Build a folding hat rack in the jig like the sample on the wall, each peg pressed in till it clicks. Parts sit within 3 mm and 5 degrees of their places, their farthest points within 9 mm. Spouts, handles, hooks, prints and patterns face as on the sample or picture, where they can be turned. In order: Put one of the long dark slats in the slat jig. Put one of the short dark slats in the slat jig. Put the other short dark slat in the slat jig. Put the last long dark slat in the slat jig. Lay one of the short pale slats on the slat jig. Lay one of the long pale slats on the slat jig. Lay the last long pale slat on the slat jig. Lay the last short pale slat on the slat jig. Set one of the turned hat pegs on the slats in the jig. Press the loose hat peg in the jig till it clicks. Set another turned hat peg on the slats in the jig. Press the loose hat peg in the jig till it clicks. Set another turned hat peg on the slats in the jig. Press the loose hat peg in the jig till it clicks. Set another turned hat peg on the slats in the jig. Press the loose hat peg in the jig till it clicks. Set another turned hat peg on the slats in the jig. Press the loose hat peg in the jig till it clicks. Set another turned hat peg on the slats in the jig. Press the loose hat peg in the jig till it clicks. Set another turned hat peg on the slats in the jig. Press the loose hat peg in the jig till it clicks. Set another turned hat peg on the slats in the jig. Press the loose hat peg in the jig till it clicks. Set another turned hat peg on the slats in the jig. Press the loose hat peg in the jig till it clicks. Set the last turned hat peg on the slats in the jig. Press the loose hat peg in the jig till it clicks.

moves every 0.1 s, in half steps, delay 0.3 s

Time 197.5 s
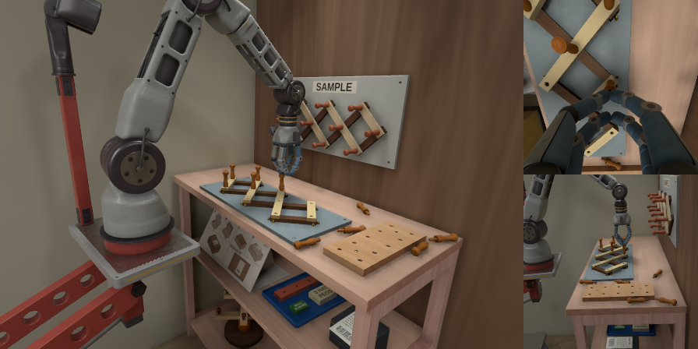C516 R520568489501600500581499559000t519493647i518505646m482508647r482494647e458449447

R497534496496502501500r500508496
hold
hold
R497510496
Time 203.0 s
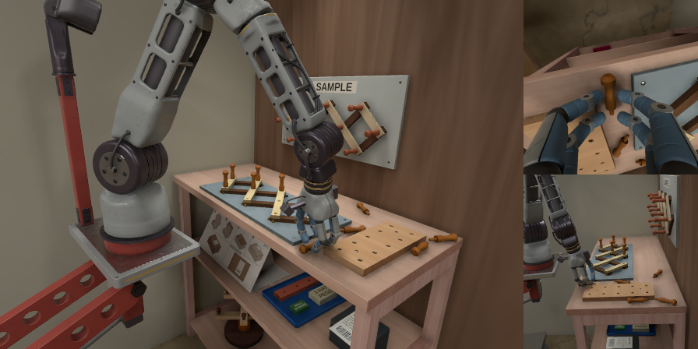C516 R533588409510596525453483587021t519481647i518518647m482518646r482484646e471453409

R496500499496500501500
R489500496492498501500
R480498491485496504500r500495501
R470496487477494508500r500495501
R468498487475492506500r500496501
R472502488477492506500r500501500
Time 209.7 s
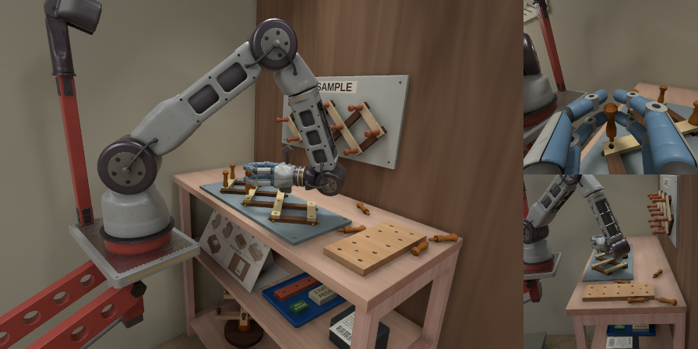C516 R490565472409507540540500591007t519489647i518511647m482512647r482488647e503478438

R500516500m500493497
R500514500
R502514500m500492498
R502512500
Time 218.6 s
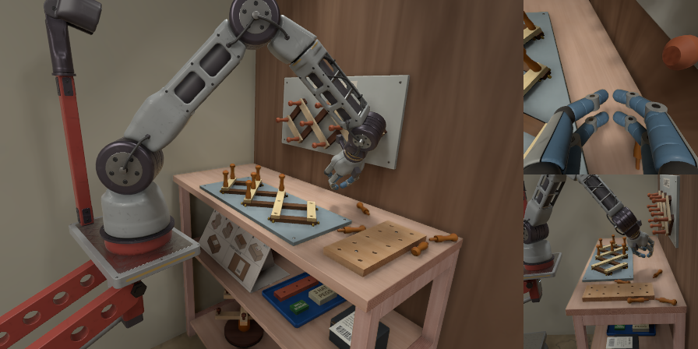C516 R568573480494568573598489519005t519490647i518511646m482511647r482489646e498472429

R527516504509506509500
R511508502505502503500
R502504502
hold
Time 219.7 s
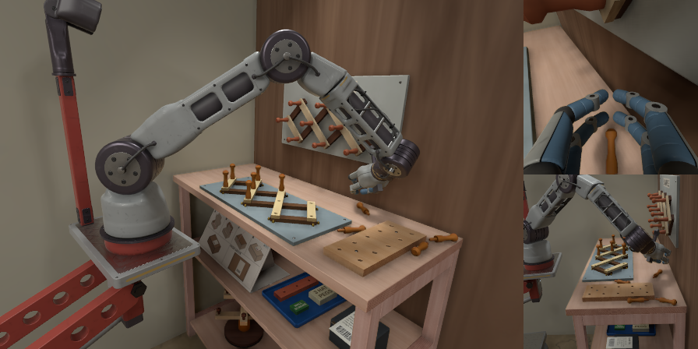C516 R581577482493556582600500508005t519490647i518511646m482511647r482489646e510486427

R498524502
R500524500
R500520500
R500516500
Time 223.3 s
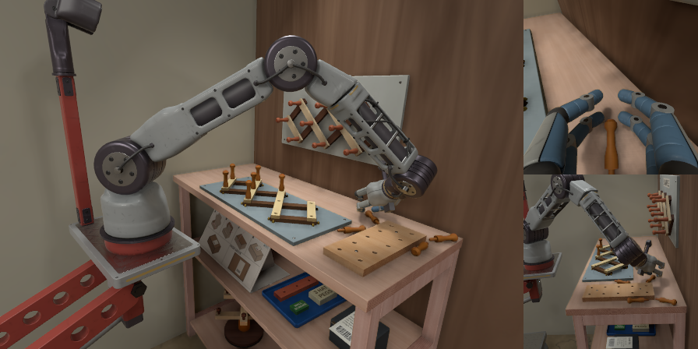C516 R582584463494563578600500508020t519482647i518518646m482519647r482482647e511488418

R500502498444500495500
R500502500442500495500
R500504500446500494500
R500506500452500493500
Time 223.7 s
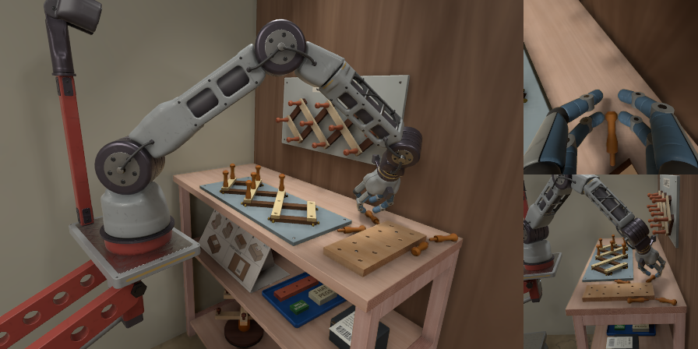C516 R582585462496587548600500508020t519482647i518518646m482519647r482482647e506480427

R502510500463500496500
R500514500479498497500
R500516498492498499500
R500514500
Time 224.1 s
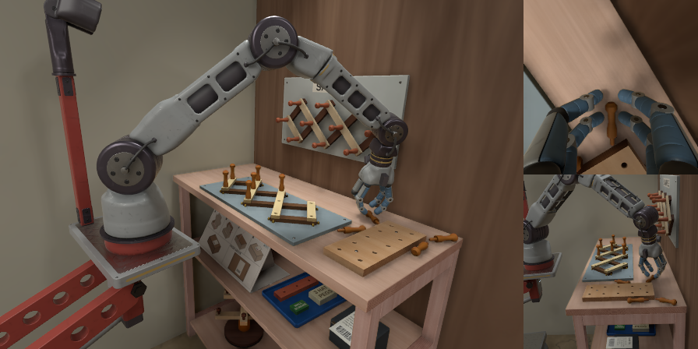C516 R583587461499599516600500508020t519482647i518518646m482519647r482482647e503478437

R500510500
hold
hold
hold
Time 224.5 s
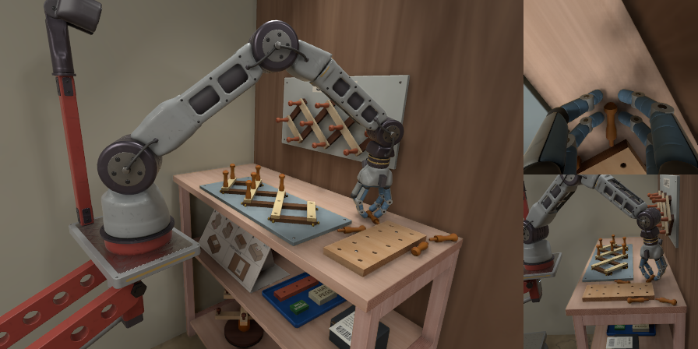C516 R583590460499599512600500509020t519482647i518518646m482519647r482482647e504480438

Rt500504500i500497500m500496500r500503500
R500502500t500505500i500495500m500495500r500505500
Rt500505500m500495500
Rt500504500i500495500m500495500r500505500
Rt500504498i500495498m500495498r500505498
Rt500508496i500489495m500488495r500511495
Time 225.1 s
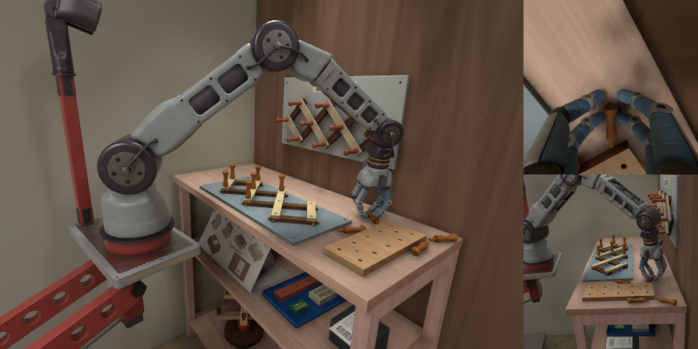C516 R583590460499599512600500509014t519486647i518515647m482515647r482485647e504480438

Rt499500500i500499500m500498500r500502500
Ri500502502
R500494500t500496502
R500488500
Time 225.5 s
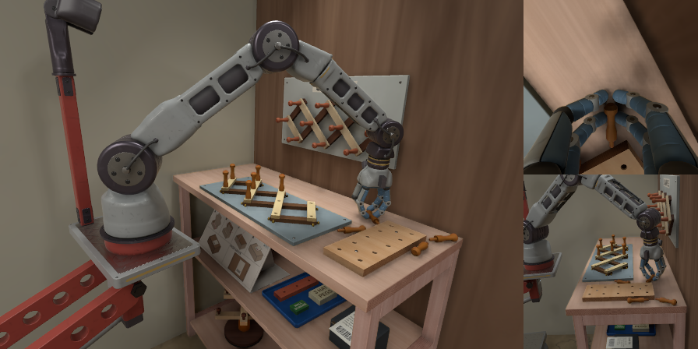C516 R583590460499599512600500509000t519492644i518507644m482512646r482488646e504480438

R498478500
R494468501502500502500m500497499r500503499
R480462501511496506500
R464462502520492511500
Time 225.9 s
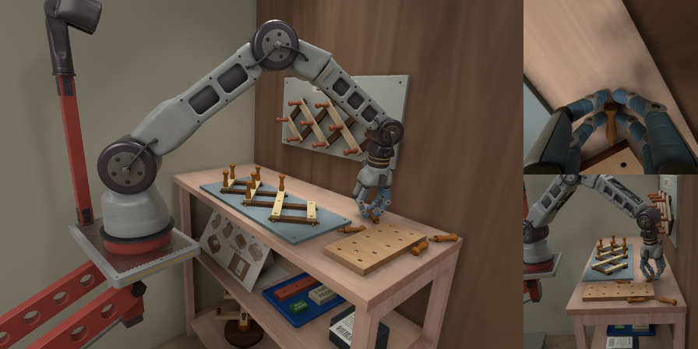C516 R583588460499599512600500509006t519489646i518511646m482513647r482487647e503478438

R444464503531490517500m500496499r500504499
R428466503542486522500
R417470503548484523500m500496498
R413472504550484522500r500504499
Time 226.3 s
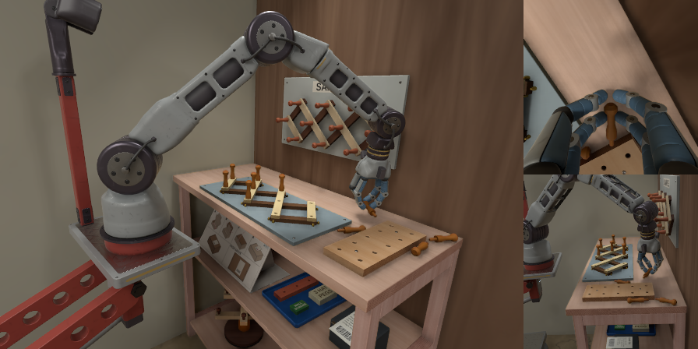C516 R577580461493597522599504513006t519488646i518511646m482513647r482487647e499473433

R412472504552486522500m500496498
R410472504554486522500r500505498
R410474506556486521500
R410474506556488519500m500495498
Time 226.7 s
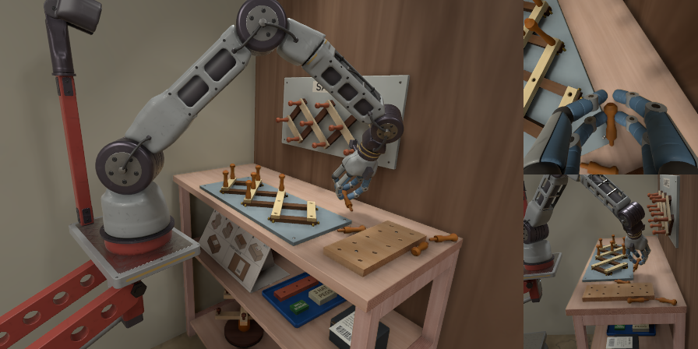C516 R560574463477584549596512525006t519488646i518511646m482512647r482487647e496470427

R410474504558490519500r500505498
R410474506557492517500
R412480508555492517500
R418484507551494516500
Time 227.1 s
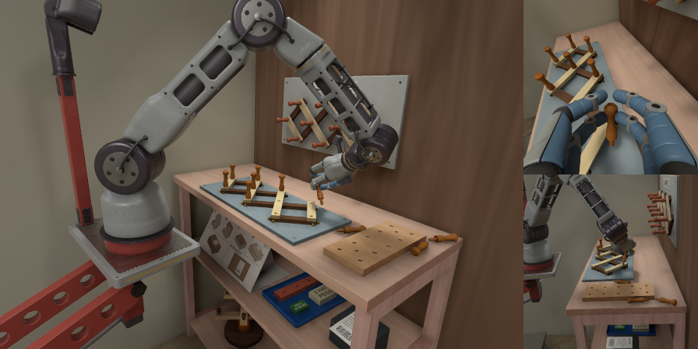C516 R538566466460550577591511540006t519488646i518511646m482513647r482488647e496470419

R434496504543496513500m500494498
R450506504532498509500r500506498
R472516502517498505500
R488520500507498503500
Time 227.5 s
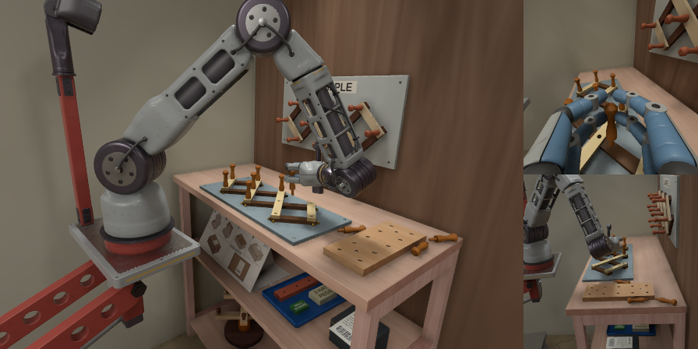C516 R520561468453512588588503547006t519488646i518511646m482512647r482488647e501474417

R496514501
R498506500
R500502500m500493498
Rr500506497
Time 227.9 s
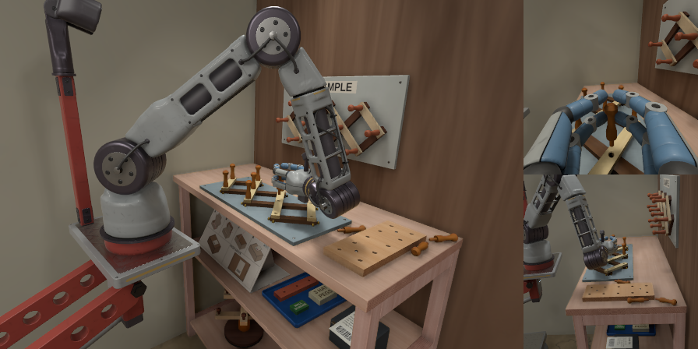C516 R514564468452500588588500548006t519488646i518511646m482512647r482488647e505479416

hold
hold
Rr500507498
hold
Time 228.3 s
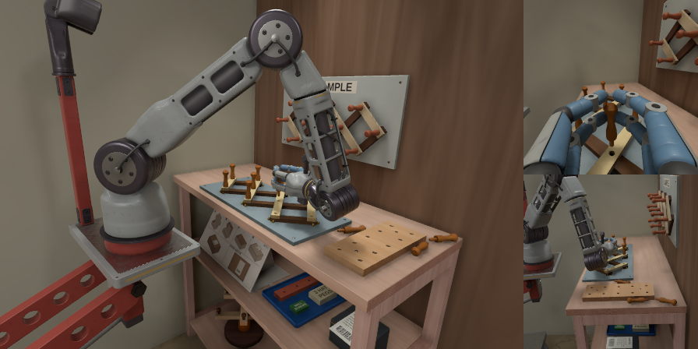C516 R514564468452500588588500548006t519488646i518511646m482512647r482488647e505479416

hold
hold
R500504500498500498500r500507497
R500510500495500497500m500492497
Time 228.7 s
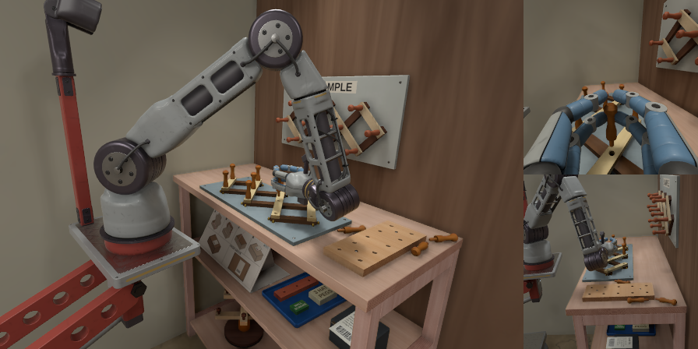C516 R514564468452500588588500548006t519488646i518511646m482512647r482488647e505479416

R500514500
R500518498498500498500r500507497
R500518498
R502516500r500508497
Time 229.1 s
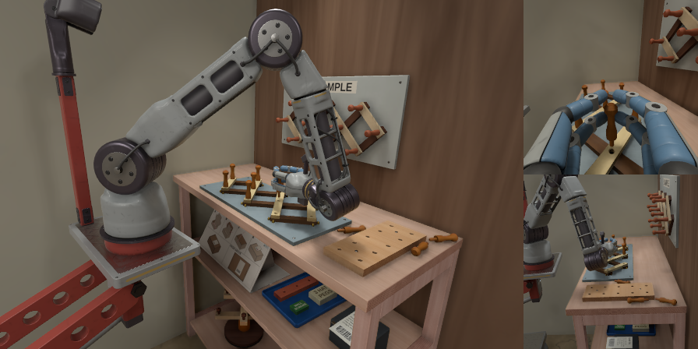C516 R514566468452502588588500548006t519488646i518511646m482512647r482488647e505479416

R502514500
R502512498
R503508495
R503506495
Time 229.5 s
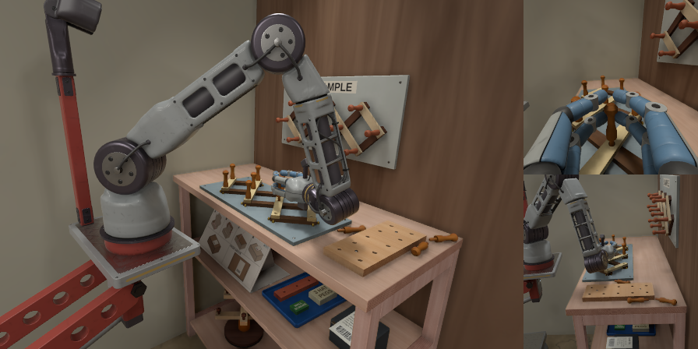C516 R514569468452503588588500548006t519488646i518511646m482512647r482488647e506481416

hold
hold
Rm500491496
hold
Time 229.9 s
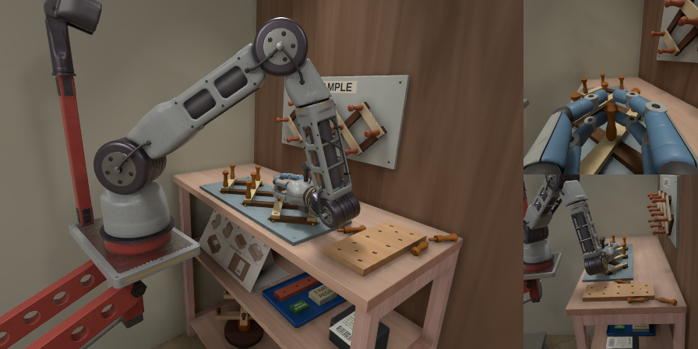C516 R515571467452503588588500548006t519488646i518511646m482512647r482488647e507483416

Rt500498500i500503500m500493496r500506497
Rt500494500i500506500m500498497r500502498
Rt500493500i500507500m500500497r500499498
Rt500495500m500501498r500498499
Rm500502499r500498499
Rm500502500r500498500
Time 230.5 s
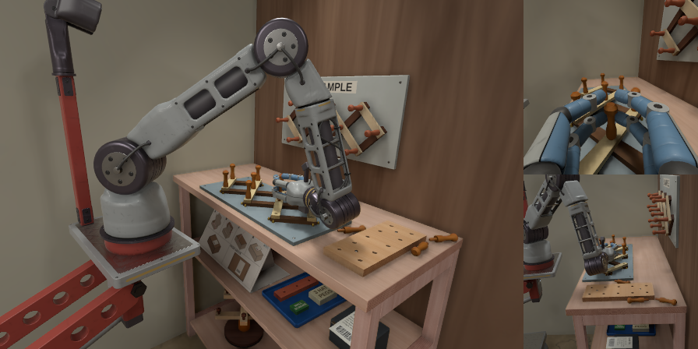C516 R515571467452503588588500548016t519483646i518516646m482513645r482487646e508483416

Rm500504501r500496501
Rm500504502
hold
hold
Rm500501501r500499501
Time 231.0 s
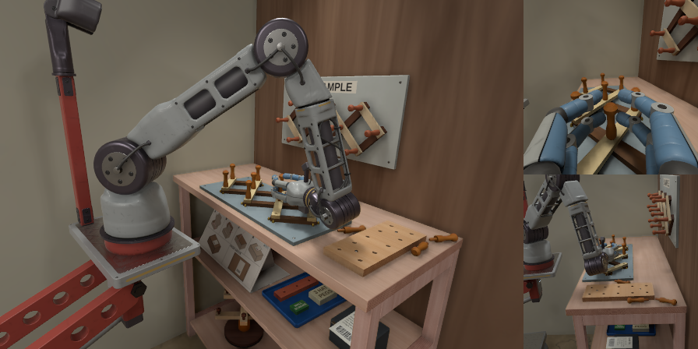C516 R515571467452503588588500548021t519481646i518518647m482517645r482483646e508483416

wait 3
R500500498498500498500
R505496491491500495500
R510492484484500490500
R511490482480500489500
R509490482480500489500
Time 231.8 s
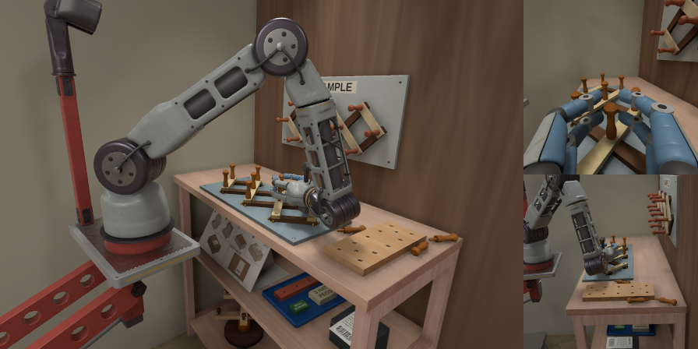C516 R515571467452505588588500548021t519481646i518518647m482519647r482481647e506481415

hold
R502498498
hold
R500500500
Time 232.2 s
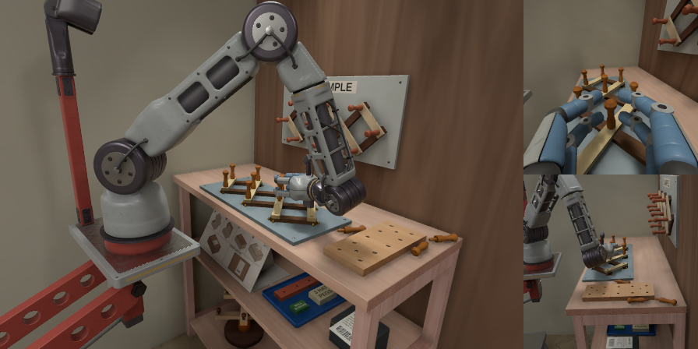C516 R517570463453520586588500548021t519481646i518518647m482519647r482481647e501475414

hold
hold
R500496500489500494500t500501500i500498500m500498500r500502500
R500494500478500487500t500504500i500495500m500495500r500505500
R498490500467500481500m500495500r500505500
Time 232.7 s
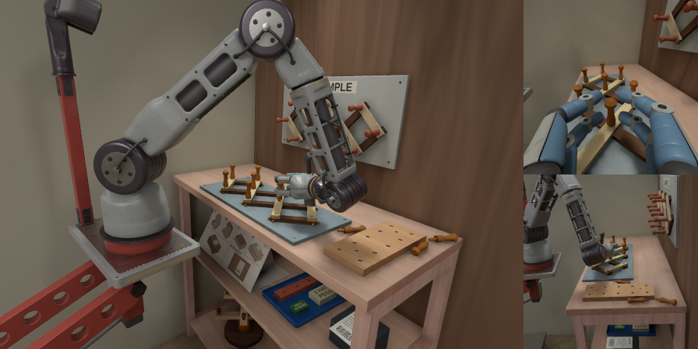C516 R517570463453520586588500548021t519481646i518518647m482519647r482481647e501475414

R498488502455500475500t500504500i500495500m500494500r500506500
R496484503449500472500t500504500i500495500m500494500r500506500
R496486503449500472500t500504500i500495500m500494500r500506500
R498488502449500470500t500504500i500495500m500494500r500506500
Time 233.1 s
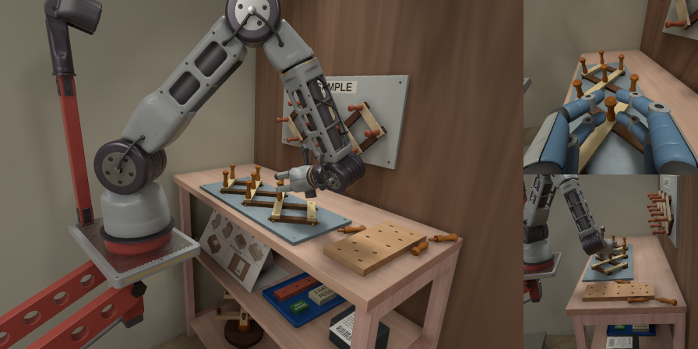C516 R517569463458546578588500548012t519485646i518514647m482514647r482486647e489463418

R497488505449500470500t500504500i500495500m500494500r500506500
R495488507449500472500t500504500i500495500
R495488509449500472500t500504500i500496500
R495490509449500472500t500504500m500497499r500503499
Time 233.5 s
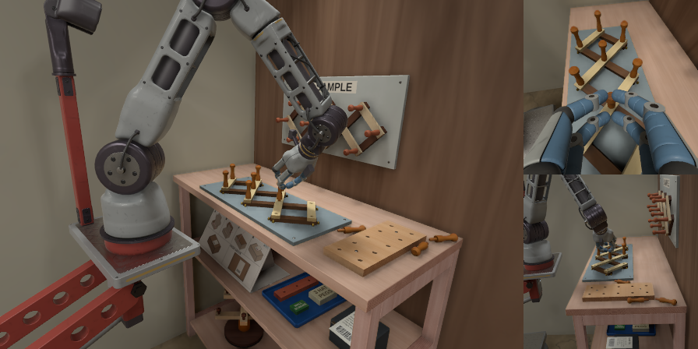C516 R517567463471580553588500548002t519490646i518508647m482507647r482493647e468450425

R495490509449500472500t500508496i500487493m500485492r500515492
R495494509455500475500t500513493i500480489m500479488r500521488
R495498509464500479500t500505497i500490495m500489495r500511495
R499506504478500487500t500502499i500495498m500494498r500506498
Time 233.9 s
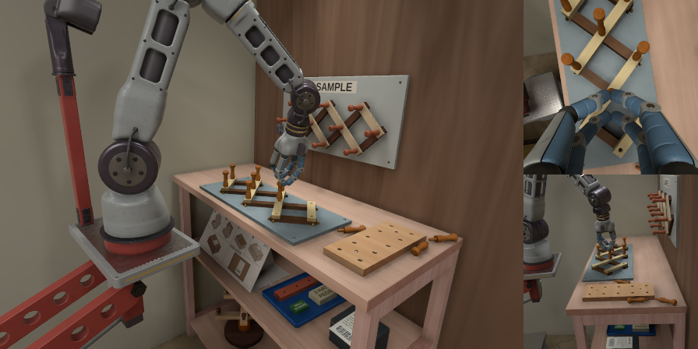C516 R516565464490598518588501548000t519494647i518506647m482506647r482494647e453445431

R500512502
R500518500498500498500t500502499m500494497r500506497
R498518500i500495498r500506497
R498524498i500496499m500494497
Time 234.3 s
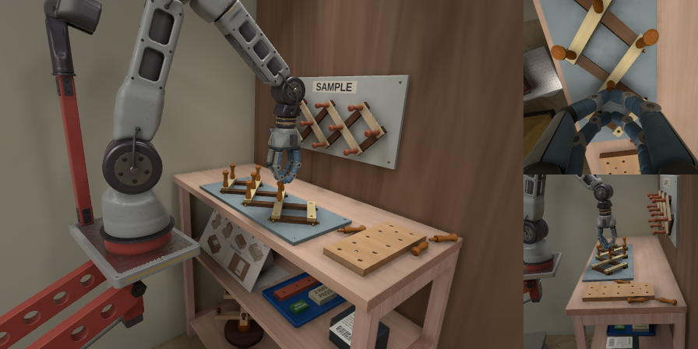C516 R516566464500600500588500548000t519493646i518505646m482506647r482494647e450444434

R498530498t500509496i500489495m500486493r500514493
R498528498t500521489i500474485m500469481r500531481
R498532498t500517492i500480489m500475486r500525486
Rt500511496i500486495m500481491r500519491
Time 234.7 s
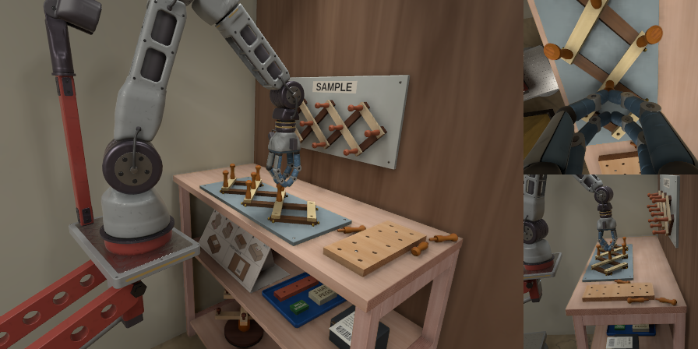C516 R516568465501600501588499548000t519491646i518503645m482506647r482494647e451445435

Rt500507497i500493499m500488495r500512495
Rt500507498i500495501m500489496r500511496
hold
R497522496
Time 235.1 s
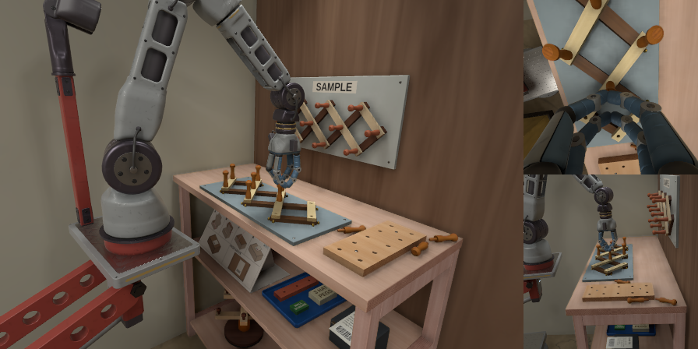C516 R516569465500600501588499548000t519491646i518500642m482505647r482495647e452445435

R495502495t499508497i500502503m500492496r500508496
R493482493t499504498i500508505m500500498r500500498
R501480492498496500500t500501499i500511504m500505499r500495499
R514486488498490500500t500499499i500509502
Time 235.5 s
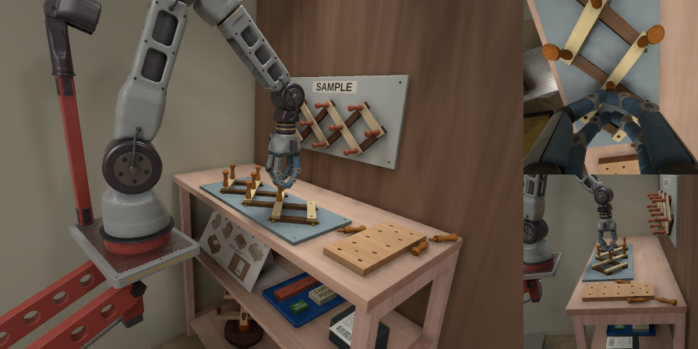C516 R516569464500600501588500548000t519489647i518499643m482506647r482494648e451445435

R534496474499478504500t500499500i500506501
R554500459499464506500
R576508445499452508500r500499500
R589510435502442510500
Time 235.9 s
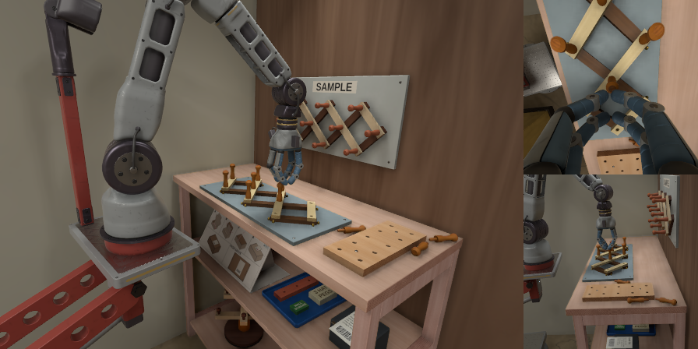C516 R519566461499600499583501555004t518489646i518510646m482510646r482490646e452445434

R594514430504438512500
R596514428504436510500
R596516428504436510500
R596516430506436511500
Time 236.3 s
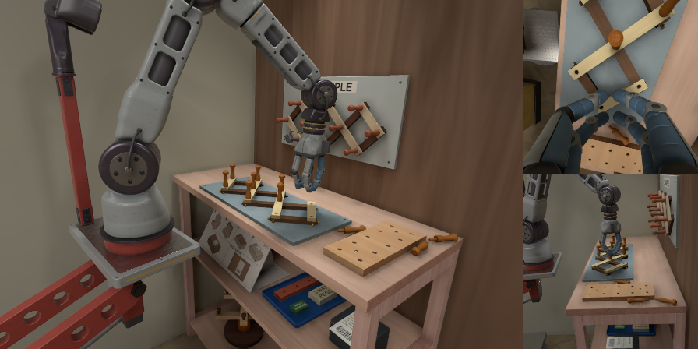C516 R537568447491600499554505584006t518489647i518511646m482511647r482489647e467450432

R596516430508436511500
R596516430508438511500
R596514430510438511500
R596516430512438510500
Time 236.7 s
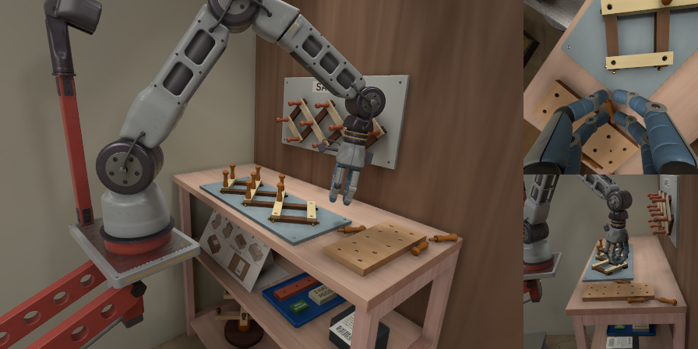C516 R557571431483599498508503600006t518489647i518511646m482511647r482489647e487462427

R594516428512438510500
R592518431512440510500
R580518441511448508500
R564520455511460506500
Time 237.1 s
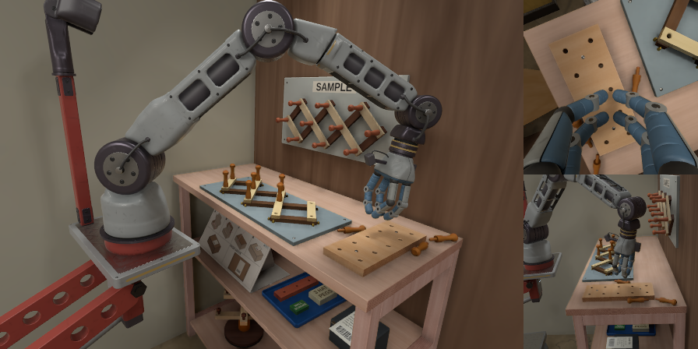C516 R577574415476597497463493593006t518489647i518511646m482511647r482489647e505479420

R542518471507474505500
R522516484502486502500
R509508494500494500500
hold
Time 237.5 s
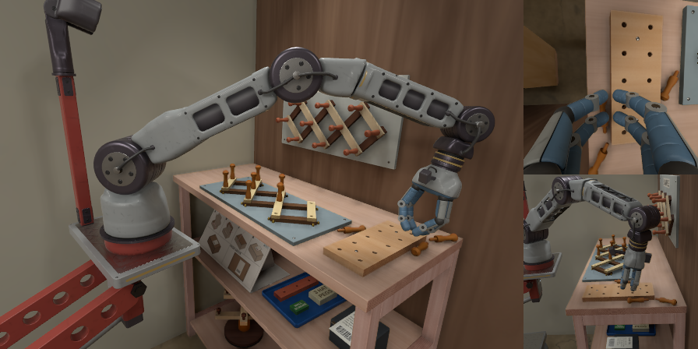C516 R591578405470595497438483576006t518489647i518511646m482511647r482489647e518499414

hold
hold
hold
hold
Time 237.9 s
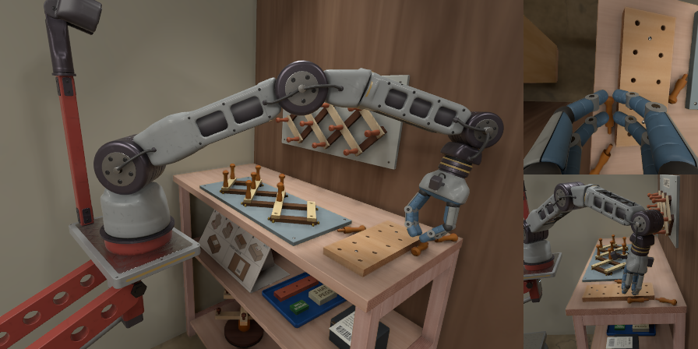C516 R592579404470595496436483575006t518489647i518511646m482511647r482489647e519501414

hold
R500506500t500504500i500497500m500497500r500503500
R500514502t500505500i500495500m500495500r500505500
R502520502t500505500
R502524502t500504500i500495500m500495500r500505500
R500524500t500509496i500487494m500487494r500513494
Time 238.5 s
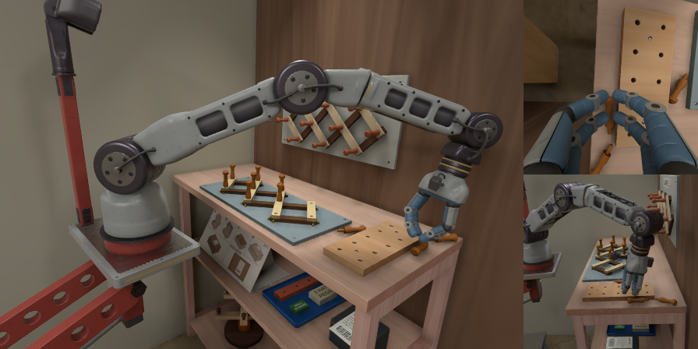C516 R592581404470595496436483575001t518492647i518509647m482509647r482491647e519502414

R500520500t500521488i500470482m500471482r500529482
R500512500t500517491i500477487m500477487r500523487
R500508500t500509496i500487494m500488494r500512494
R499504494t500502498i500496498m500496498r500504498
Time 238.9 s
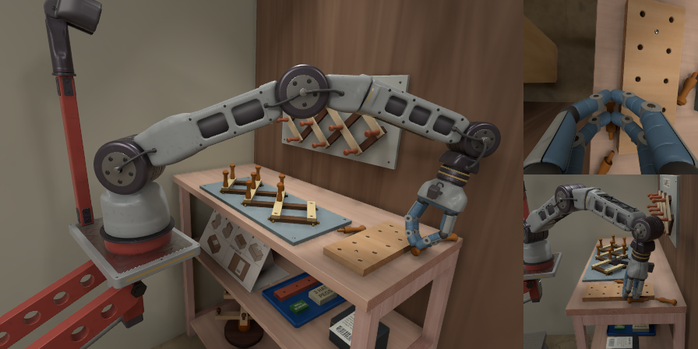C516 R592585404470595496436483575000t518495647i518506647m482506647r482494647e519503414

R500506486i500496498m500497498r500503498
R499506482t500502498i500496498
R499504482r500504498
R500502486500500500500
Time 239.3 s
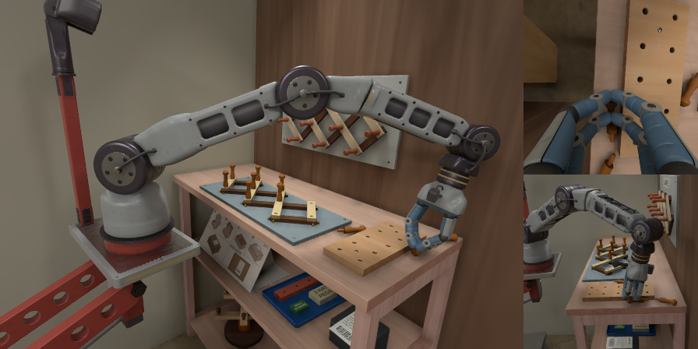C516 R592586403471595496436483575000t518494646i518506647m482506646r482494646e520504414

hold
R500502498
hold
hold
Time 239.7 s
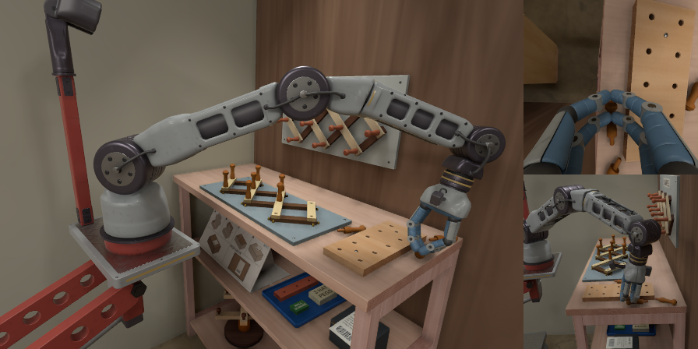C516 R592586400471596497436483575000t518494646i518506646m482507646r482494646e520504412

R500498500498504500500t500502499i500498499m500496499r500503499
R500492500496510501500t500496500i500504500m500502500r500497500
R500486500492524499500t500490500i500510500m500508500r500491500
R500484500486540498500t500489501i500511501m500510501r500490501
R498486502481556497500m500508501r500492501
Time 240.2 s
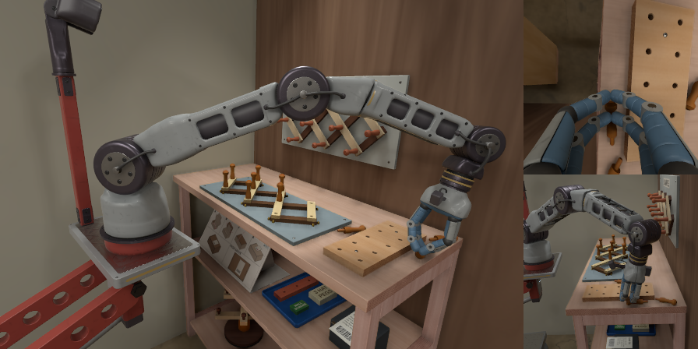C516 R592586400470595496438484577000t518493646i518507646m482507646r482493646e520504412

R500490502477566496500t500497500i500504500
R500492500475572496500i500501500
R500494502475576496500t500501500
R500494500475576496500i500499500
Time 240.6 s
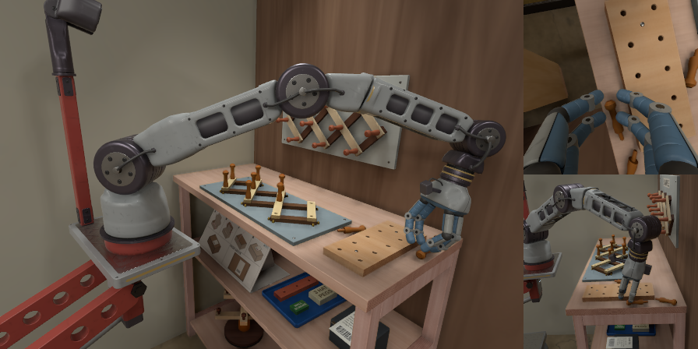C516 R592583400471596495473497596019t518482647i518517647m482516647r482484647e519503413

R500494500475576496500
R500496502473576494500t500501500m500499500r500501500
R500494502473574494500i500499500
R500494502475574494500
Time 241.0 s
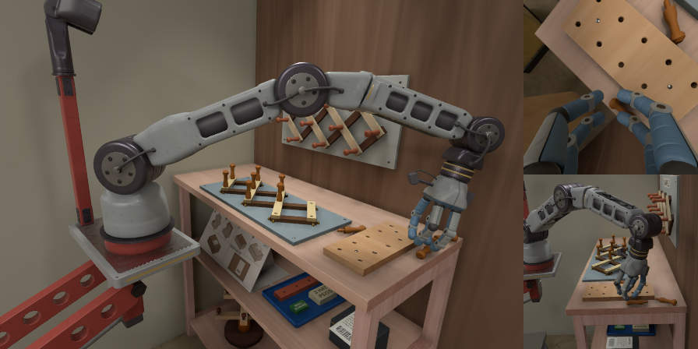C516 R592582401470595494529515595018t518483647i518517647m482517647r482483647e519503413

R500494500474576492500
R500496502474576492500
R500496502474576492500
R500494500474576492500
